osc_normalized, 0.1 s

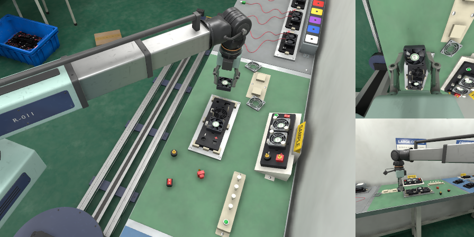R 651 -493 74, 1 0 -100, 12 -99 0, 49. Base. Camera -75 -612 796, 56 23 -79, 37 -93 0

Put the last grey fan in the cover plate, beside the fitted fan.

[-0.119, -0.024, 0.002, 0.002, -0.002, -0.038, 0.17, 0.000, 0.000, 0.000]
